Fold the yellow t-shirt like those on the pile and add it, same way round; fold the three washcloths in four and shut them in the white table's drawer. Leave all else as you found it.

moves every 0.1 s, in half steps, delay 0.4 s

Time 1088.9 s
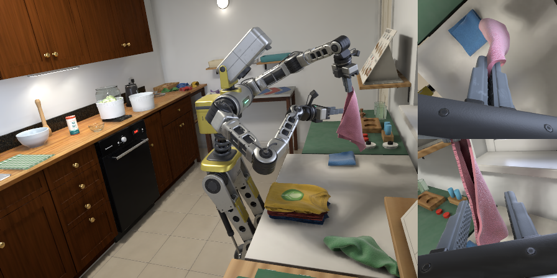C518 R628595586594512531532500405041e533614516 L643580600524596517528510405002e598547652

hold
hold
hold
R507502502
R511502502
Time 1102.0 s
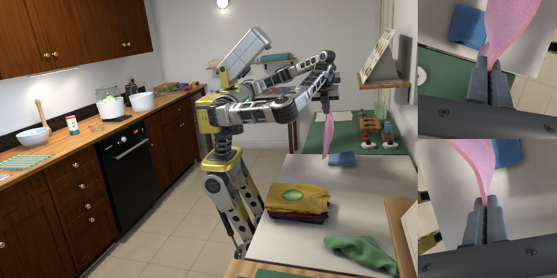C518 R616599593517591537591499459003e556573527 L635597640491594467404501528002e599569712

hold
hold
hold
hold
hold
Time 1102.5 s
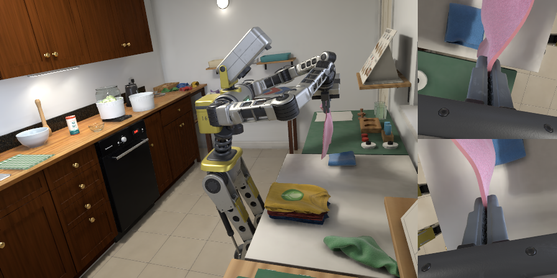C518 R616599594514593533593499463003e558571529 L634599641488594469407500536002e599570712

hold
hold
hold
hold
hold
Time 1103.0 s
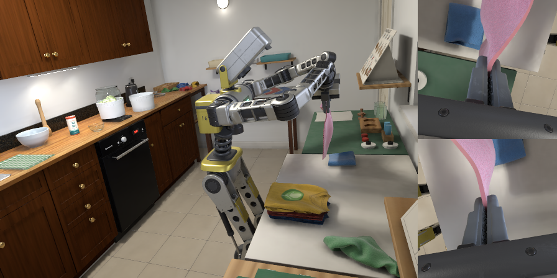C518 R616599594514593533593499463003e558571529 L634599641488594469407500536002e599570712

B496500500
B486500500
R496498501500498500500 B472500500
R494498502e497494497 B458500501
B448500501
L498498501 B442500501
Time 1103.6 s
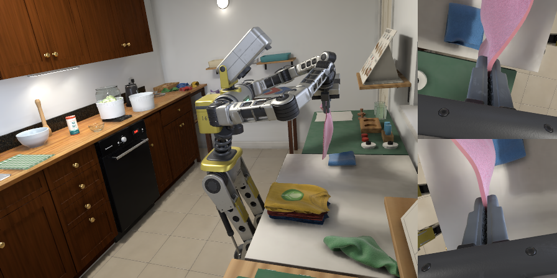C518 R616599594514593533593500463003e557571530 L634599641488594469407500536002e598570712

B441500501
B444500501
B452500501
R502500499 B463500500
B476500500
